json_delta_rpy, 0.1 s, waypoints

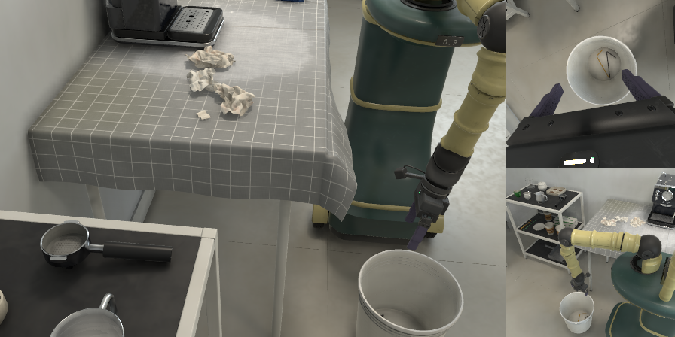R 454 -5 444, 15 -22 -96, -98 12 -18, 110. Camera 1362 -315 1327, -78 -8 -62, -11 99 1

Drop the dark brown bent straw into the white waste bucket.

{"done": true}
